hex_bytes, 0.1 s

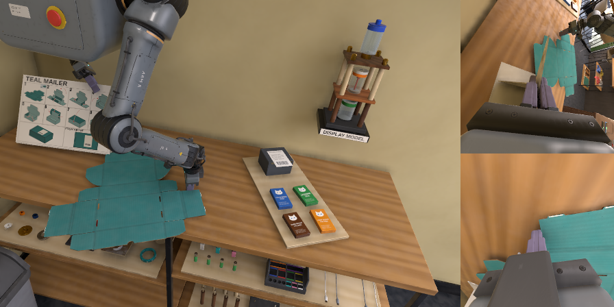R -78 821 917, -5 98 21, 21 21 -95, 0. L -532 589 1255, 59 68 -42, -1 -52 -86, 9. Base. Camera 836, 6 57 82, 99 -10 0

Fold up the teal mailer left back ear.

800800800800800800FFF800800800800800800FFF800800800
